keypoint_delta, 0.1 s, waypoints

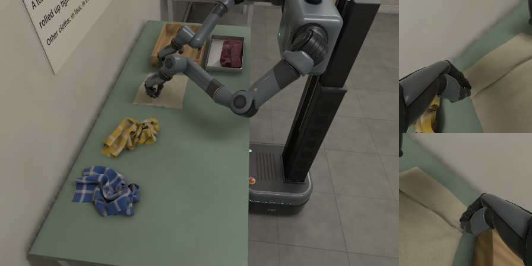R -169 906 1302, 0 100 0, -99 0 15, 0, tips 17 43 122, 24 53 125, 6 49 123, -13 41 61. L -201 904 1088, -1 100 0, 99 1 -14, 0, tips 16 -41 123, 24 -52 124, 6 -50 124, -13 -41 63. Base. Camera 963, 1 73 68, 100 -1 0

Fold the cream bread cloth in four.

R501505500528500496470500504t500480500i502518500m500520502r500499505 L500504501539501494460501506t500525500i502478501m500474501r500501503 B500500500
